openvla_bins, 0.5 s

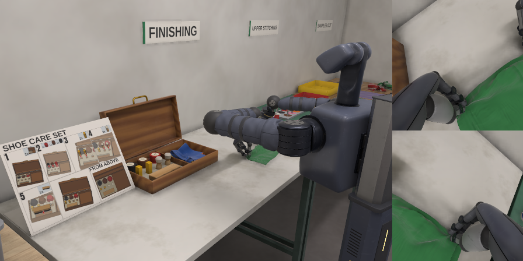R 347 61 1868, 20 98 5, -83 14 53, 0, tips 16 42 125, 25 49 125, 7 50 125, -10 43 56, -22 42 50. L 250 115 1706, 31 92 22, 76 -11 -64, 0, tips 15 -39 124, 24 -47 125, 6 -49 124, -10 -43 56, -22 -42 51. Base. Camera 680, 3 -94 -33

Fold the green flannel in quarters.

128 119 125 130 137 134 0 128 128 128 128 128 128 128 128 128 128 128 128 128 128 128 128 118 125 130 126 130 1 128 128 128 128 128 128 128 128 128 128 128 128 128 128 128 128 128 128
